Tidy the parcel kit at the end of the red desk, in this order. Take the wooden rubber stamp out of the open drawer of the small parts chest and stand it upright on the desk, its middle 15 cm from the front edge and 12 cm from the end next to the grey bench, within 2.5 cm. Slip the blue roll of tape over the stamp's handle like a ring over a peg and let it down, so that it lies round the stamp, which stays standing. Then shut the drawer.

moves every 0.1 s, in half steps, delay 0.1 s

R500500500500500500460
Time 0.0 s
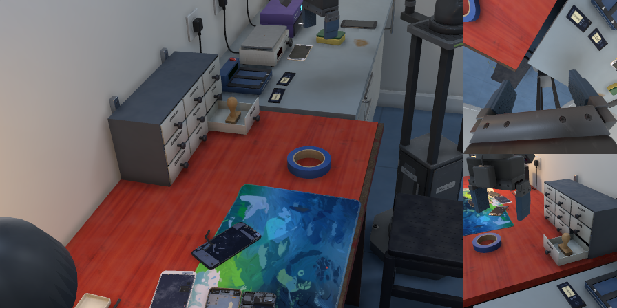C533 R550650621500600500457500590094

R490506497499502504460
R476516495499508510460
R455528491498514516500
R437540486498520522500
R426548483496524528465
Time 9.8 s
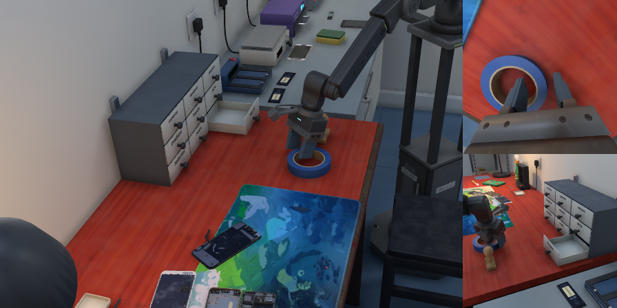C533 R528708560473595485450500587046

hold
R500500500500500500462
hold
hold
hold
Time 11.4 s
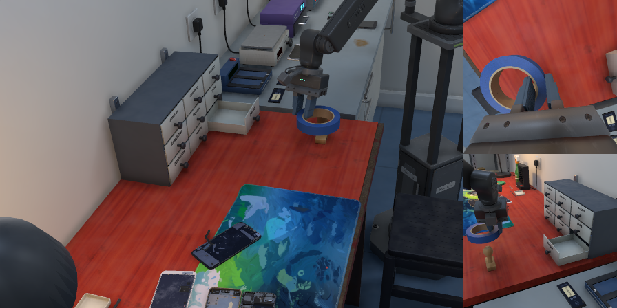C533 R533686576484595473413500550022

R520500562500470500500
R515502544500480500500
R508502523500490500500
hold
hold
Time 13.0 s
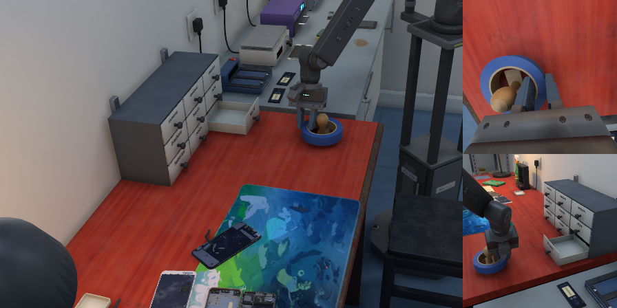C533 R536707586489595471406500535022

R500512500
hold
hold
R500500500501500498510
R500500500501500498504
R500500500500500500500
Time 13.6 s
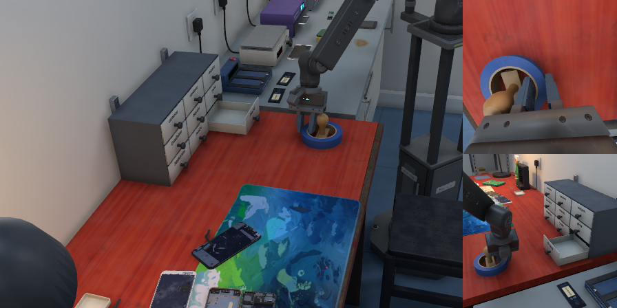C533 R536708586489595471406500535022

hold
R502500501
hold
R500492500
R498476499501500502500
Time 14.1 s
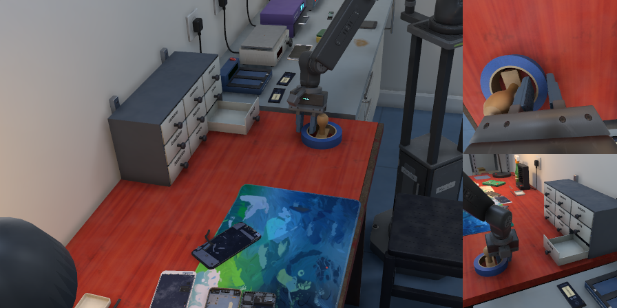C533 R536708586489595471406500535026

R495464505508500509500
R489460509515500519500
R480468519520498526500
R470480533521498529500
R465490542521500527500
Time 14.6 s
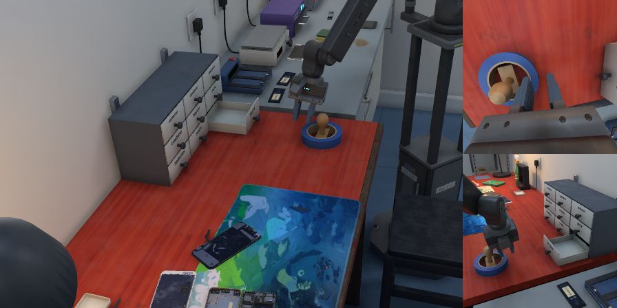C533 R532700591473595483408479533026

R467496543521500527500
R468500539520498524500
R472504534517498521500
R472506532515500521500
R474508532517500521500
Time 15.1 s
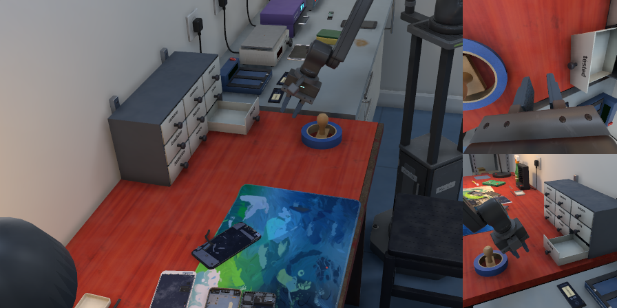C533 R524700600453588499415455527026

R474512534518498524500
R469516537520498526500
R464518540519498528500
R460518539519498528500
R451512534515498521500
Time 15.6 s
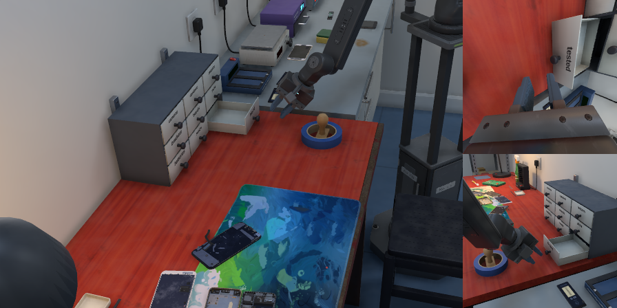C533 R515704610434574512428433516026

R440506529
R437500526501500502500
R439500524
R437498524
R433500525
